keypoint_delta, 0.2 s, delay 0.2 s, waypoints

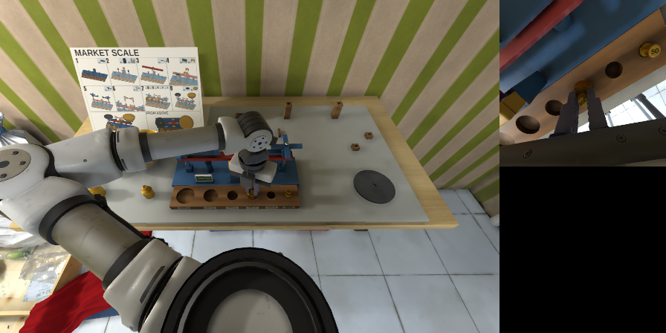R 8 522 323, 0 100 0, 93 0 -37, 14. Base. Head 0 52. Camera 586, 0 79 61, 100 0 0

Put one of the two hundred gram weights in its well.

R500501500488500505512500495 B501500500 E500500
